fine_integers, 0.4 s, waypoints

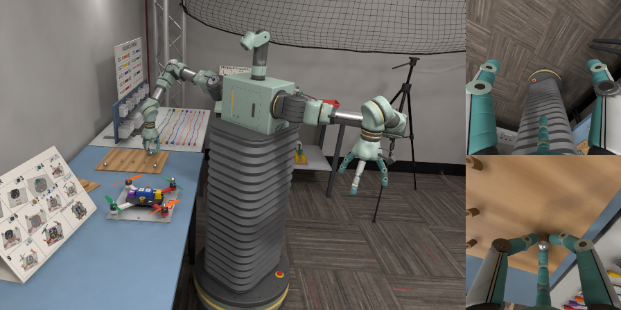R 195 -557 25, 0 0 -100, -82 -57 0, 22, tips 0 -19 146, 17 10 146, -16 9 147. L 204 578 304, 0 0 -100, 99 15 0, 142, tips 0 82 147, 71 -41 147, -71 -41 147. Base. Camera 1245 873 810, -71 -57 -41, -65 76 6
19525,-55739,2462,27796,-14636,-4,2237,0,-1913,14630,1703,966,14619,-1634,936,14671,20448,57814,30438,20461,23835,24,14210,0,8200,14657,7108,-4105,14653,-7109,-4104,14653,0,0,0

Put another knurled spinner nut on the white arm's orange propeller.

19527,-55757,2472,27795,-14637,0,139,0,-1562,14661,1385,853,14645,-1185,692,14631,20455,57797,30443,20461,23833,13,14210,0,8202,14656,7110,-4106,14652,-7110,-4105,14652,-1,-3,-2
